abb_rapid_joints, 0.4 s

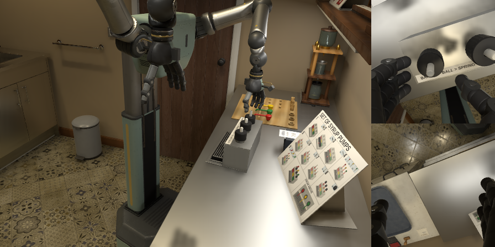R joints -10 140 6 94 -76 48 18, 449 -500 1320, 0 0 -100, 0 100 0, 126, tips 0 -75 145, 23 74 147, 0 74 147, -23 74 147. L joints 116 27 -123 113 -62 14 -106, 483 132 1070, 0 0 -100, -16 -99 0, 63, tips 0 41 145, 23 -39 146, 0 -40 147, -23 -40 147. Torso joints 858. Base. Camera 974 -1141 1626, -51 74 -44, 82 58 3
T_ROB_R: MoveAbsJ [-9.8,139.6,5.6,94.3,-75.8,47.8,17.8], vmax, fine, tool0;
T_ROB_R: g_MoveTo 126.1;
T_ROB_R: Set_thumb [0.0,-75.3,145.1];
T_ROB_R: Set_index [23.0,73.6,146.7];
T_ROB_R: Set_middle [0.0,73.6,146.7];
T_ROB_R: Set_ring [-23.0,73.6,146.7];
T_ROB_L: MoveAbsJ [116.3,26.6,-123.4,112.6,-62.1,13.7,-106.4], vmax, fine, tool0;
T_ROB_L: g_MoveTo 63.0;
T_ROB_L: Set_thumb [0.0,41.2,144.5];
T_ROB_L: Set_index [23.0,-38.9,146.3];
T_ROB_L: Set_middle [0.0,-39.5,146.8];
T_ROB_L: Set_ring [-23.0,-39.9,146.9];
Set_torso [857.6];
Set_base [0.0,0.0,0.0];

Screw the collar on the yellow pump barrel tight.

T_ROB_R: MoveAbsJ [-9.8,139.7,5.5,94.2,-75.8,47.9,17.7], vmax, fine, tool0;
T_ROB_L: MoveAbsJ [117.1,23.8,-119.6,110.3,-64.9,16.9,-87.9], vmax, fine, tool0;
T_ROB_L: g_MoveTo 63.5;
T_ROB_L: Set_thumb [0.0,41.6,144.5];
T_ROB_L: Set_index [23.0,-39.3,146.3];
T_ROB_L: Set_middle [0.0,-39.5,146.4];
T_ROB_L: Set_ring [-23.0,-39.8,147.0];
Set_torso [856.7];
